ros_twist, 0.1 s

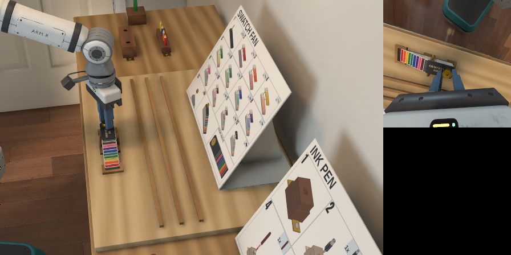R 534 56 65, 0 0 -100, -61 79 0, 23. Camera 861 -1154 1003, -7 79 -61, 100 9 0

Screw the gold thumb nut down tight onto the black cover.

twist: {linear: {x: 0.000, y: 0.000, z: 0.000}, angular: {x: 0.00, y: 0.00, z: -2.05}}
gripper: {position: 0.013}
